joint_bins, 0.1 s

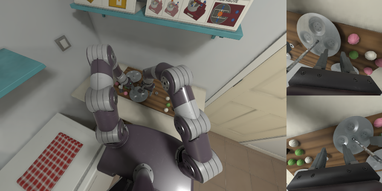R joints -40 51 -5 88 -1 44 51, 438 124 122, 3 1 -100, 18 98 2, 50. L joints 22 30 23 102 51 23 -75, 466 281 92, 26 -23 -94, 13 97 -20, 40. Torso joints 785. Base. Head 18 57. Camera 9 24 767, 51 16 -84, 30 -95 0

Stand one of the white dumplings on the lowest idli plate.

132 128 128 126 126 125 116 146 128 128 128 128 128 128 128 108 128 128 128 128 128 128
